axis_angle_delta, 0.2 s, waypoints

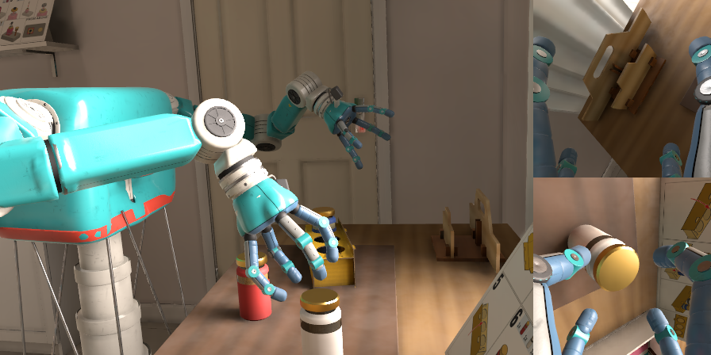R 552 -402 139, 52 -8 -85, 50 -78 38, 70, tips 0 -42 123, 41 0 123, 0 41 123, -42 0 123. L 623 151 245, 74 -33 -58, -41 -91 -1, 126, tips 0 72 123, 72 0 123, 0 -73 123, -68 0 126. Base. Camera 659 -994 364, -24 96 -16, 97 23 -7

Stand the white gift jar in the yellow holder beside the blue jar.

right position: 1.0 0.0 -2.0; gripper: 7.0; thumb: 0.0 0.0 0.0; index: 0.0 0.0 0.0; ring: -0.1 0.0 0.0
left position: 0.0 0.0 0.0; gripper: 12.6; thumb: 0.0 0.1 0.0; index: 0.0 0.0 0.0; middle: 0.0 0.0 0.0; ring: -0.5 0.0 -0.3
base: 0.0 0.0 0.0
